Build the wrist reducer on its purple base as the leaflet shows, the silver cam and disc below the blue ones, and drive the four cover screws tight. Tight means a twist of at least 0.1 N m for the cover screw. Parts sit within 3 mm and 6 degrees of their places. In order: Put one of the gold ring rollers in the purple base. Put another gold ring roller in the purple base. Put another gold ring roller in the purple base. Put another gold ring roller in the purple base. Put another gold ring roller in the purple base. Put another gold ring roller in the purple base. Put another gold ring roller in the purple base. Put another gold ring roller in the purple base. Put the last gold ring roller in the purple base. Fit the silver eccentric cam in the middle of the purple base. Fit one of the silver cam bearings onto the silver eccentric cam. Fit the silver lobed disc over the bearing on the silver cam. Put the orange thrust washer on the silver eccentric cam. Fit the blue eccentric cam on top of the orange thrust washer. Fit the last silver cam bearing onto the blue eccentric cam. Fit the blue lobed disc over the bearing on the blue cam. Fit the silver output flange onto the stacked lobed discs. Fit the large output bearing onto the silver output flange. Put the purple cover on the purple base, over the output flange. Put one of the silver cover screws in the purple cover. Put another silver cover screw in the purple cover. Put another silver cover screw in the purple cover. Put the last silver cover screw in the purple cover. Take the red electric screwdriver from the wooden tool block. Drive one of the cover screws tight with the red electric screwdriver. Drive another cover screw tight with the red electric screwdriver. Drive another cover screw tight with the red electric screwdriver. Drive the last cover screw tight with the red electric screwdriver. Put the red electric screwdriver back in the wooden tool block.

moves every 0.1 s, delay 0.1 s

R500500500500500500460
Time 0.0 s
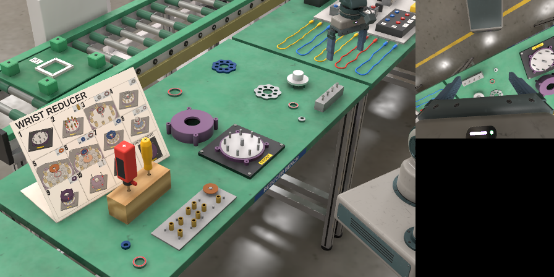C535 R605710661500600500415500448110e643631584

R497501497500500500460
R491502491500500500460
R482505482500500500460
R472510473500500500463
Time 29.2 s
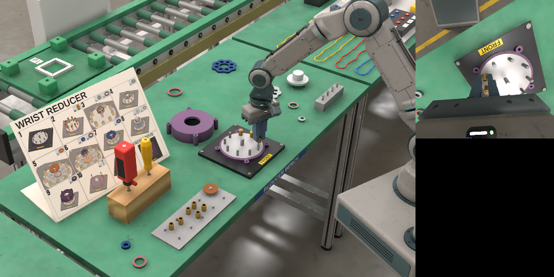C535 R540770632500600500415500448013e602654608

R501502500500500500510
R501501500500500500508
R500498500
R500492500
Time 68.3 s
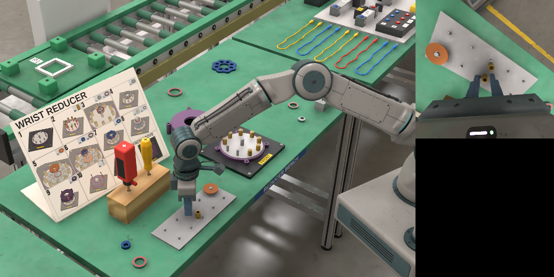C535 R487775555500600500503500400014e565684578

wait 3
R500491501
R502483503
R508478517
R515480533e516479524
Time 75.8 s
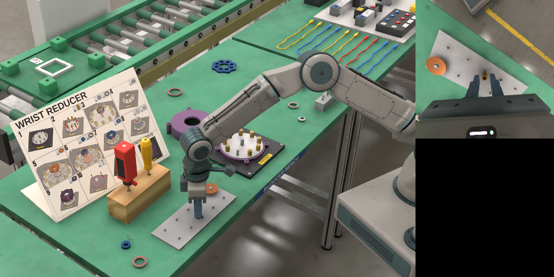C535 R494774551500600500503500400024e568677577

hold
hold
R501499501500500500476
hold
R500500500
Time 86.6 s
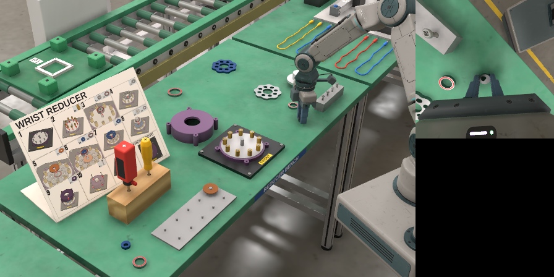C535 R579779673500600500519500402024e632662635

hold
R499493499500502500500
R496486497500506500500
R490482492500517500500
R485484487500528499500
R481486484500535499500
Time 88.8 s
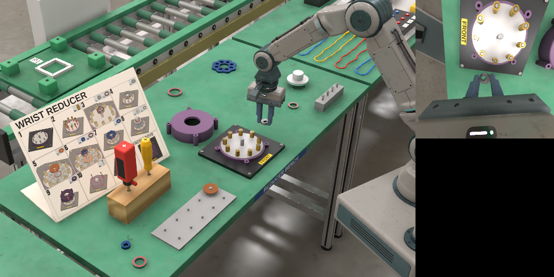C535 R543762643500600500411500546024e602652603

R479498483500537500500
R480499483500537500500
R480500483501537500500
R480502484501536500500
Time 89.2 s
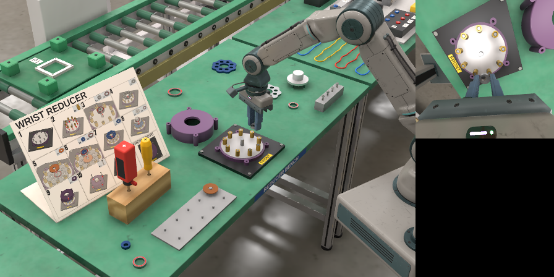C535 R535761636500600499448500585024e595653596

R481504485500533500500
R487507489500525500500
R493509494500515500500
R497506497500507500500
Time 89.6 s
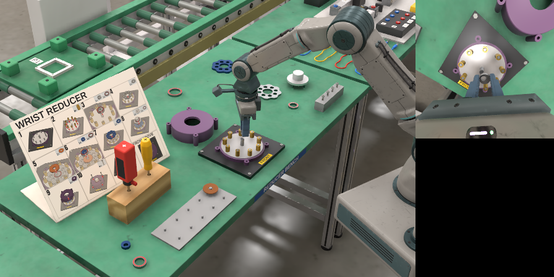C535 R527763630500600500491500600024e589656590

hold
hold
hold
hold
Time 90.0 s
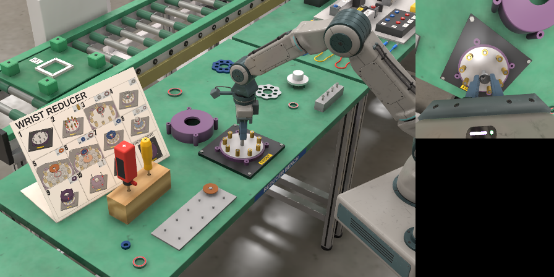C535 R527765629500600500497500600024e587657590

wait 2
R500503500
R500506500e499502504
R500507500
R500506500
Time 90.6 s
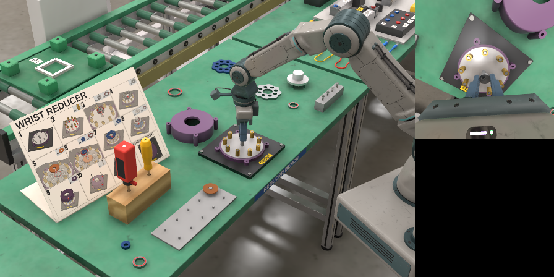C535 R526766629500600500497500600024e587658590

hold
R500502500
hold
hold
R501503500
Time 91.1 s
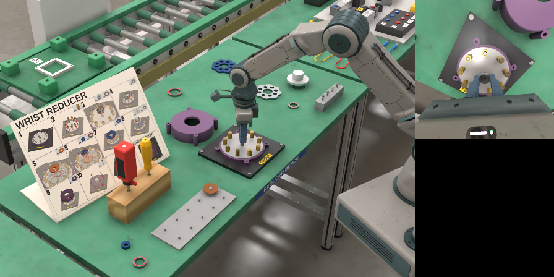C535 R526768629500600500497500600024e587658591

R501505500
R500508500
R500510500
R500510500
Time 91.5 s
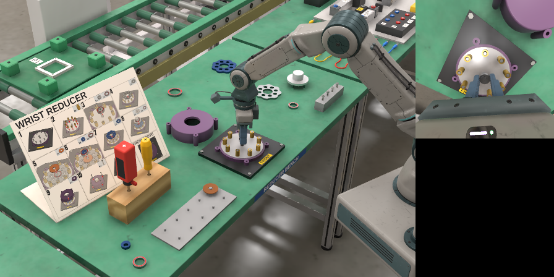C535 R527769629500600500497500600024e586659591

R500507500
hold
R500501500500500500510
hold
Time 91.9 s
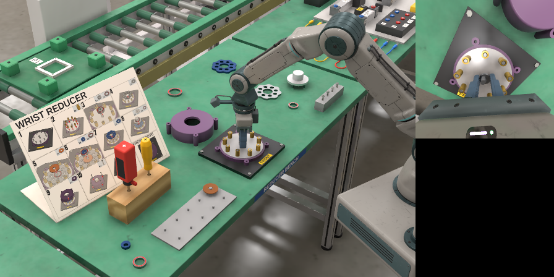C535 R526773629500600500497500600024e585660592

hold
hold
R501499500
R501494500
R500489500
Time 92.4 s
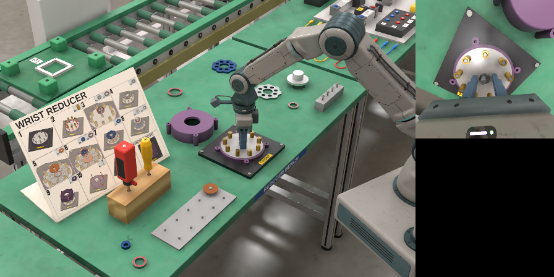C535 R527772629500600500497500600034e585660592

R500483500
R500481501500500500518
R503483505500499500500
R507488510500496500500
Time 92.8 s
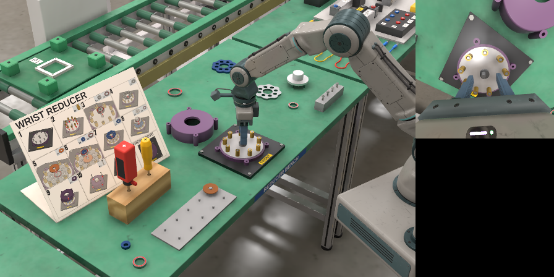C535 R527766629500600500497500600052e587658590

R516491522500492500500
R525493532500488500500
R530495539500485500500
R532497542500483500500
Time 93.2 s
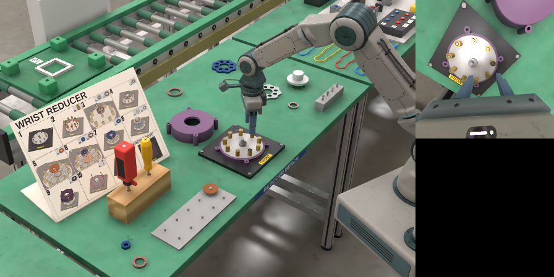C535 R534762639500600500484500599052e592655594

R532500543500483500500
R533502543499483500500
R532503543499483500500
R532504543500484500500
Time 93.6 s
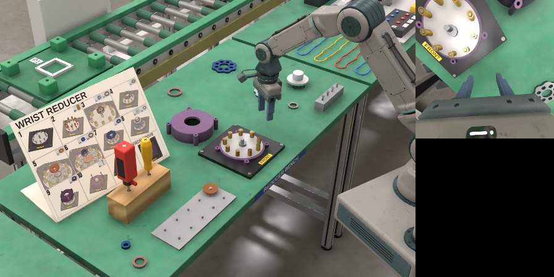C535 R547762657500600499460500592052e598655604

R532505543500484500500
R532507543500483500500
R532509543500483500500
R531510542500484500500e518512530
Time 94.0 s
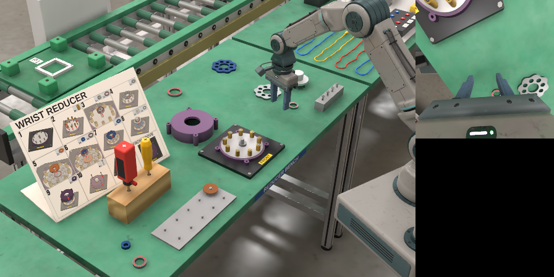C535 R561765675500600499439501579052e604658616

R530512540500485500500
R527514536500486500500
R519514525500490500500
R511512514501494500500
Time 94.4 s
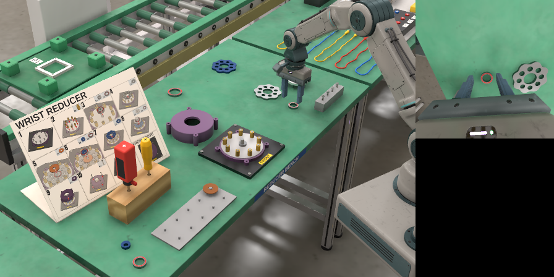C535 R572770691500600499424501565052e611663628

R505507506
hold
hold
hold
hold
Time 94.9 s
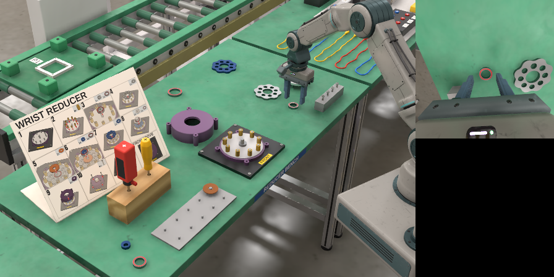C535 R574772694500600500422500562052e612666631

R499503500
R499507501
R499511502
R500514501
R500513500
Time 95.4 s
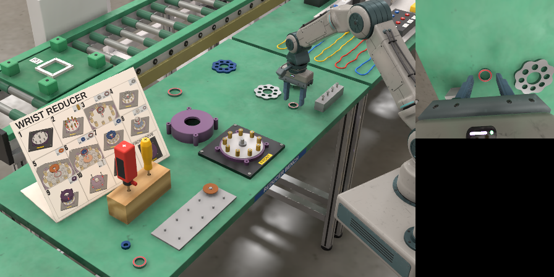C535 R574775694500600500422500562052e611667632

R500510500
hold
hold
R500500500500500500460
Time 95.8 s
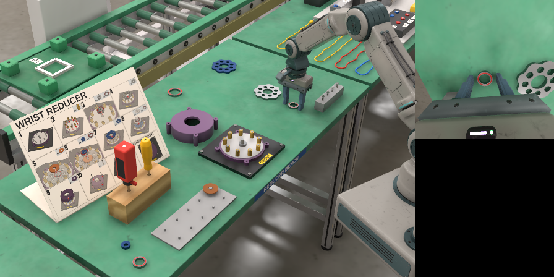C535 R574779694500600500422500562052e610670633

R500500500500500500460
R500500500500500500463
hold
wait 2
R499493498
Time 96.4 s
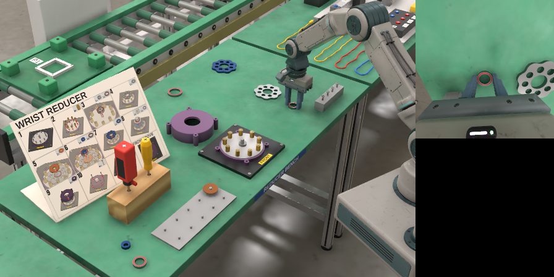C535 R574779694500600500422500562035e610670633

R496486495
R488480483
R478479470
R471480461500499500500
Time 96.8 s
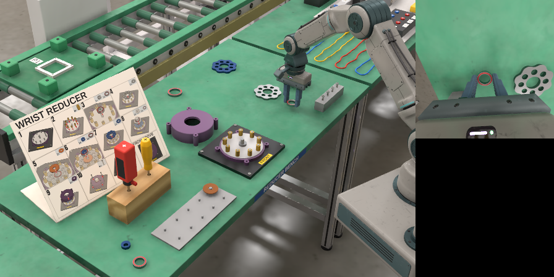C535 R570773690500600500422500562035e610666630

R469483458
R469486457
R468487456
R467488456499499500500
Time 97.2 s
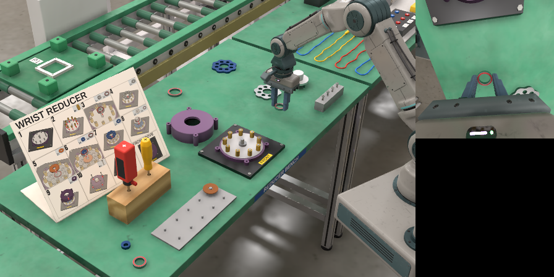C535 R558766672500600500421500562035e606659619

R467490456
R468491456
R467492455
R467494455500499500500
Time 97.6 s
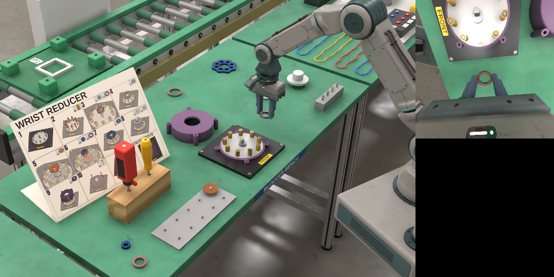C535 R544762653500600500421500561035e601655609

R467497455
R469499457e488501483
R471502461e488503486
R480507472
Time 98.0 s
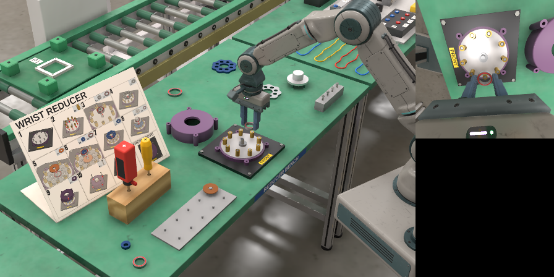C535 R531761635500600500420501560035e595654600

R489510485
R496507495
hold
R500500499
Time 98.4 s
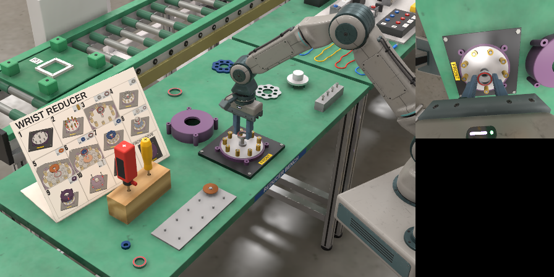C535 R526764629500600499420501560035e592656597

hold
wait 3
R500503500503500498500
R500507500506500496500
R499511499507500495500
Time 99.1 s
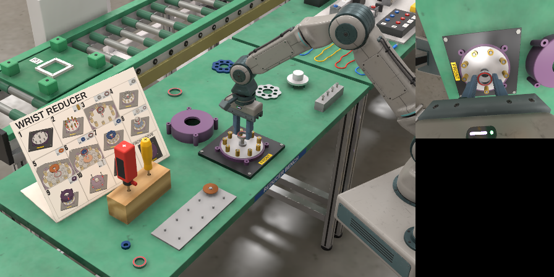C535 R527765629501600501420500560035e591657597

R499513499507499495500
R500512500
R501509500502500499500
R501505502
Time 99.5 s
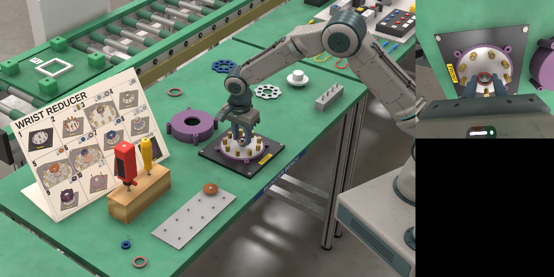C535 R526770628507599509420500560035e586660593

R501502502499500501500
R501500501494500504500
R501500501490500507500
R501500501492500506500
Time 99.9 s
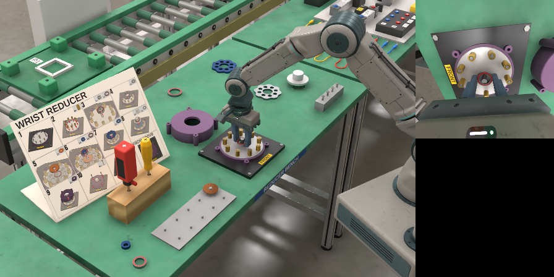C535 R526771629505600507420500560035e586660595

R500501500
hold
hold
hold
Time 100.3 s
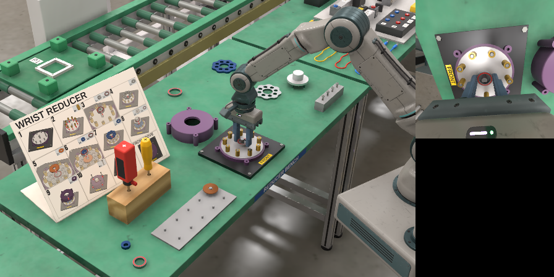C535 R527771629500600500420500560035e589659599

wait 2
R500501500
R500502499
R500502499
R500502500
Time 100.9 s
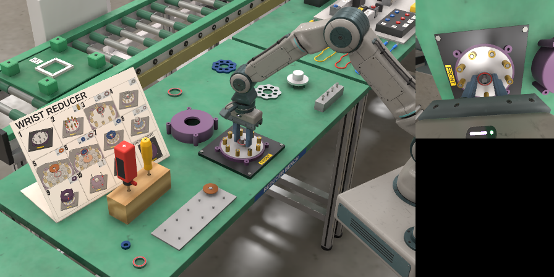C535 R527772629500600500420500560035e589659599

hold
R500501500500500500510
hold
hold
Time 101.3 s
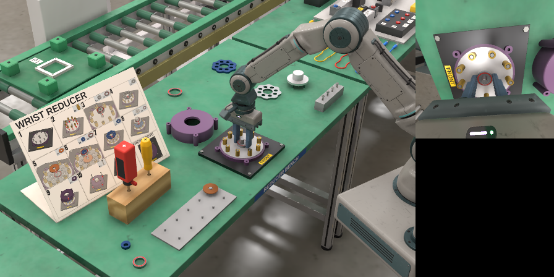C535 R527772629500600500420500560040e589660599

hold
R500499500
R500497500
R500494500
R500489501
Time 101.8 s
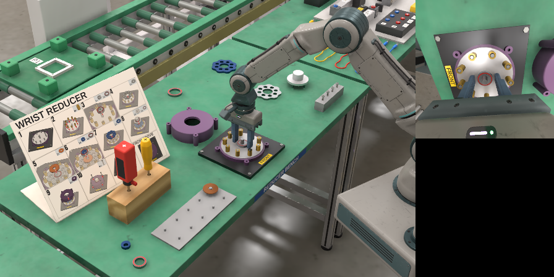C535 R526772629500600500420500560045e589660599

R500485501
R500483500
R500484500
R500488500
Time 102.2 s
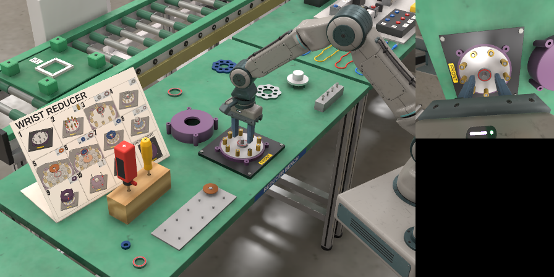C535 R526767629500600500420500560045e591657598

R500492500
hold
hold
R501500500
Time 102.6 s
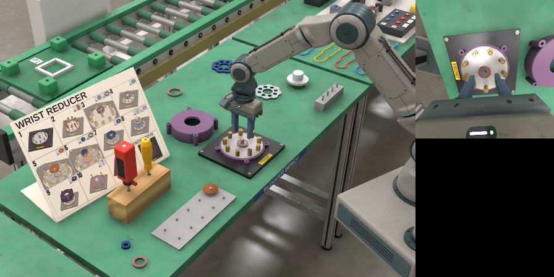C535 R526763629500600500420500560045e592656597

hold
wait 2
B502500495
B507500481
R500500501 B513500462
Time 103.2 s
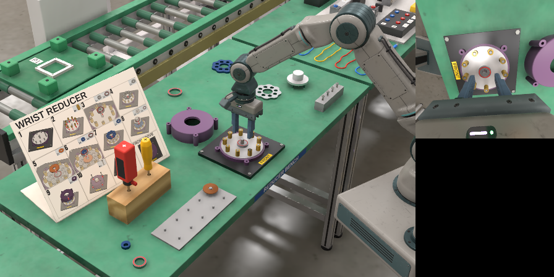C535 R527763629500600500420500560045e592656597

R500500503500501500500 B518499445
R501500503 B521499438
B520499442
B516499456
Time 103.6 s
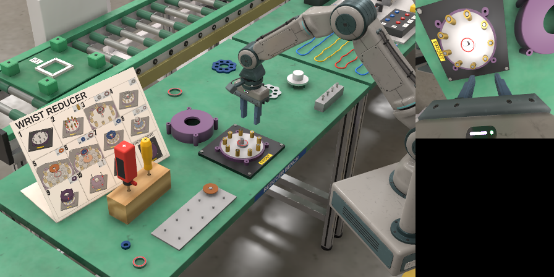C535 R535763653500600500429500571045e595656611

B509500474
R499499498
R499499497
hold
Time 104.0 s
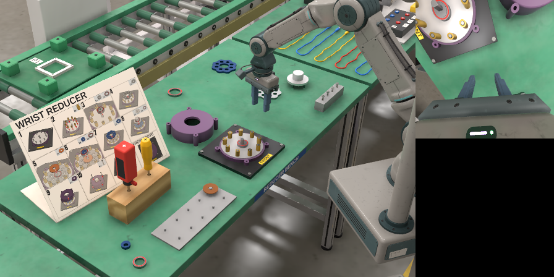C535 R542763667500600500436500577045e599656621

hold
hold
R500500500
hold
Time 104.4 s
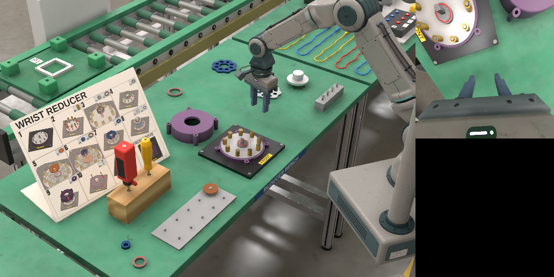C535 R542763666500600500436500577045e598656620

hold
R502498507500497500540
R504496517500494500540
R508498533500489500540
R511502545500485500529
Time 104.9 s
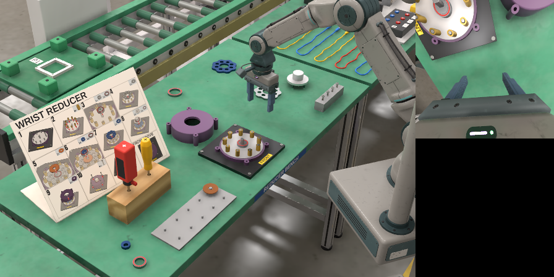C535 R542762671500600500431500573085e599656622

R513506553500482500500
R514508556500480500500
R514510557500480501500
R514512556500481501500
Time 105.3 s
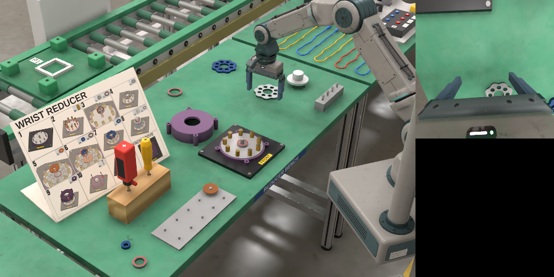C535 R548764693501600500414501552110e601664634

R513514554500482500500
R511515549500483500500
R508514536500487500500
R506511522500492500500
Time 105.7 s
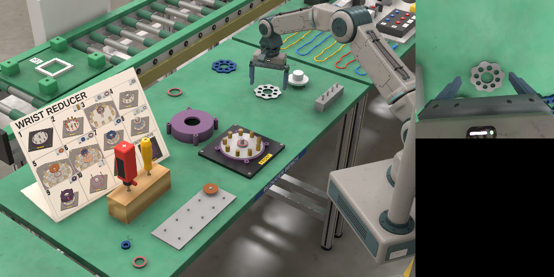C535 R553770714500600500404501529110e603679648

R503506509
hold
R500500500
hold
hold
